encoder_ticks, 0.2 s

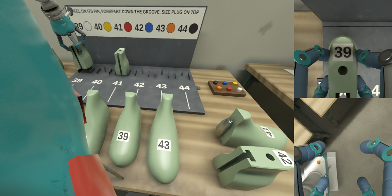R joints 80 89 -85 136 -107 67 29, 383 -324 225, 31 -1 -95, -72 -66 -23, 65, tips 0 -40 123, 39 0 123, 0 39 123, -39 0 123. L joints 42 123 -98 109 -91 20 2, 211 700 142, 25 24 -94, 97 -4 25, 43, tips 0 28 122, 28 0 122, 0 -29 122, -28 0 122. Torso joints 512. Base. Head 51 43. Camera 128 65 311, 46 57 -68, 78 -63 0
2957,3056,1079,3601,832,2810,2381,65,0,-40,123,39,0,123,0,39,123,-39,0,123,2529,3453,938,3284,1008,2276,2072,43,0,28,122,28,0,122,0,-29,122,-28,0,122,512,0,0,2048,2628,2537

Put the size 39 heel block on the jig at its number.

2957,3057,1079,3601,832,2809,2380,66,0,-39,123,40,0,123,0,40,123,-40,0,123,2525,3447,936,3285,988,2269,2093,29,0,1,107,-10,0,97,0,10,97,10,0,98,512,0,0,2048,2628,2537
